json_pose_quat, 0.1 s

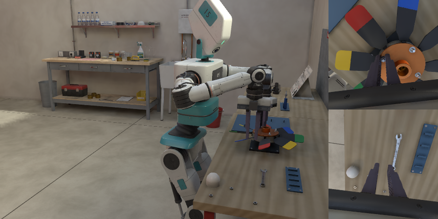R 409 -400 187, 0 0 -100, 99 11 0, 22. L 393 45 97, 0 0 -100, 89 -45 0, 12. Base. Camera 615 -1723 651, -40 88 -26, 91 42 -1
{"right": {"position": [0.409, -0.400, 0.187], "rotation": [0.002, -0.669, -0.743, 0.001], "gripper": 0.022}, "left": {"position": [0.393, 0.045, 0.097], "rotation": [0.002, -0.850, -0.526, 0.001], "gripper": 0.012}, "base": [0.000, 0.000, 0.000]}

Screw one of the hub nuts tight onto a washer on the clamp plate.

{"left": {"position": [0.394, 0.044, 0.097], "rotation": [0.002, -0.940, -0.342, 0.001], "gripper": 0.000}}
